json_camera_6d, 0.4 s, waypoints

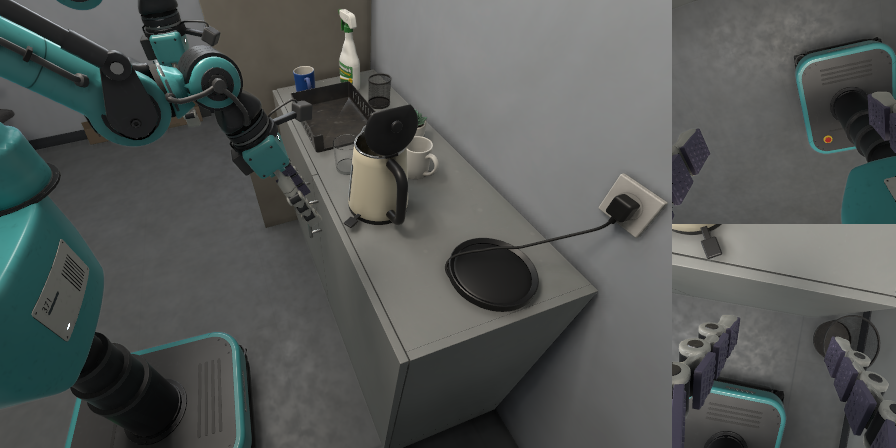R -52 -39 626, 41 56 71, 28 67 -69, 71. L -299 -242 753, 5 69 72, 25 69 -68, 116. Camera 657, -6 -69 -72
{"right": {"position": [-0.052, -0.039, 0.626], "rotation": [0.865, -0.488, -0.115, 0.284, 0.666, -0.690], "gripper": 0.071}, "left": {"position": [-0.299, -0.242, 0.753], "rotation": [0.967, -0.216, 0.134, 0.249, 0.693, -0.677], "gripper": 0.116}}

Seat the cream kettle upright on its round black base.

{"right": {"position": [0.055, -0.060, 0.728], "rotation": [0.621, -0.699, -0.354, 0.313, 0.636, -0.706], "gripper": 0.046}, "left": {"position": [-0.299, -0.242, 0.754], "rotation": [0.967, -0.217, 0.134, 0.249, 0.693, -0.677], "gripper": 0.116}}
